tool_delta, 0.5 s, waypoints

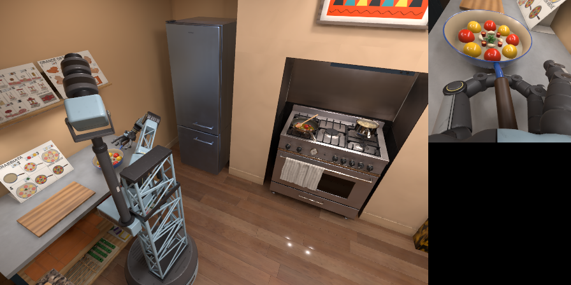R -861 1203 1639, -53 53 -66, -83 -15 54, 0, tips 0 -12 158, 30 98 175, 0 6 161, -30 98 175. Base. Camera 1288, 0 57 82, 100 0 0

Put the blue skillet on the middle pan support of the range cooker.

R508501496500506502500t500516489i500497501m500474480r500497502 B500500500
